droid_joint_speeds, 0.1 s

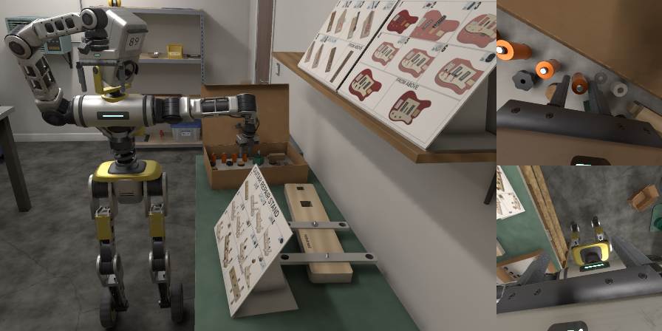R joints 157 6 -104 76 -25 103 -111, 278 22 512, 0 0 -100, 0 -100 0, 110. L joints 129 76 81 95 75 50 -146, -197 562 57, -19 -7 -98, -35 94 0, 34. Torso joints 474. Base. Camera 1474 323 783, -90 14 -42, 14 99 4

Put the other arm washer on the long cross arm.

[0.00, 0.00, 0.00, 0.00, 0.00, 0.00, 0.00, 0.00, 0.00, 0.00, 0.00, 0.00, 0.00, 0.00, 0.00, 1.00, 0.000, 0.000, 0.000, 0.00]
